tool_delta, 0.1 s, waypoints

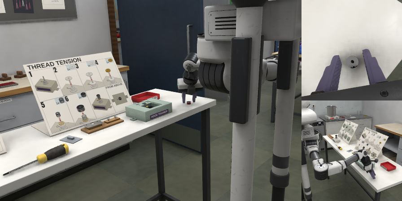R 156 388 1325, -2 87 49, 100 0 6, 37. Camera 1259, -2 28 96, 100 7 0

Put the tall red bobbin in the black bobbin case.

R501500499500500500474
